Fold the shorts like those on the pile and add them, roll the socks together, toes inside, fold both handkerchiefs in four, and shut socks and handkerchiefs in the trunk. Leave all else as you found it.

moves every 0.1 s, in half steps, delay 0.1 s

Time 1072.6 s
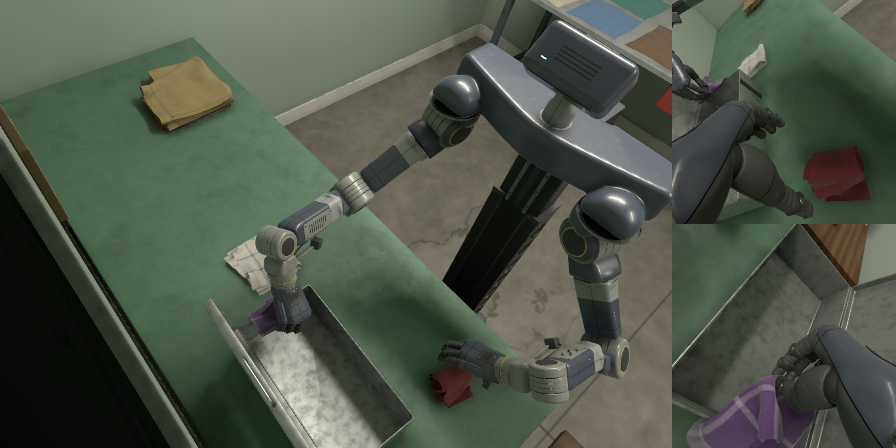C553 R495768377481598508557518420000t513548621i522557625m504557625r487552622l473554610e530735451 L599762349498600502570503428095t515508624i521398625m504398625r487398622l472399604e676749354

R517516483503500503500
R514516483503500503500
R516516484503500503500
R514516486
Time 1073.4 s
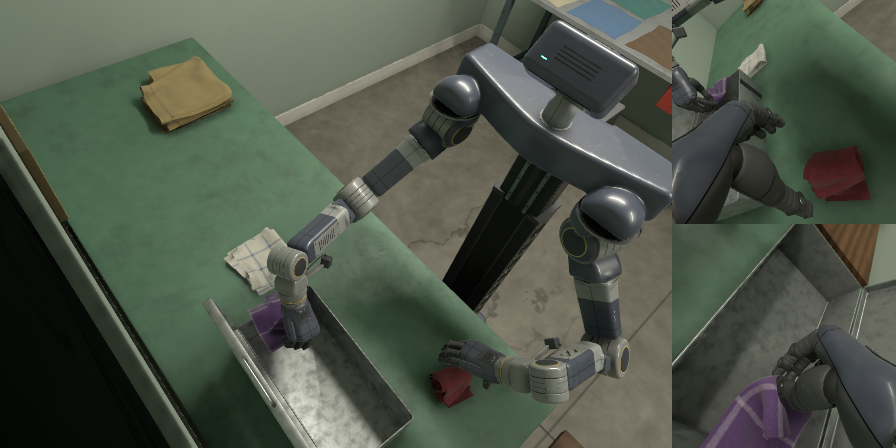C553 R500774371478597511557522421000t513548621i522557625m504557625r487552622l473554610e533735447 L599762349498600502570503428095t515508624i521398625m504398625r487398622l472399604e676749354

hold
hold
hold
hold
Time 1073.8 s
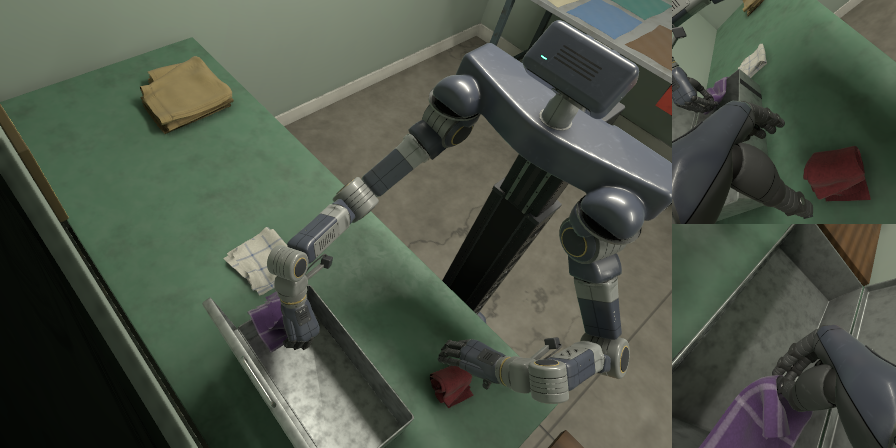C553 R500774371478597512557523421000t513548621i522557625m504557625r487552622l473554610e533735447 L599762349498600502570503428095t515508624i521398625m504398625r487398622l472399604e676749354

hold
hold
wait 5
R496482515497500497500e490496512 L499498504500494500500t500497501i500502501r501502499l500501501
R491462526494500495500 L498498506500490500500t500492502i500505501m500502500r501504499l500502501
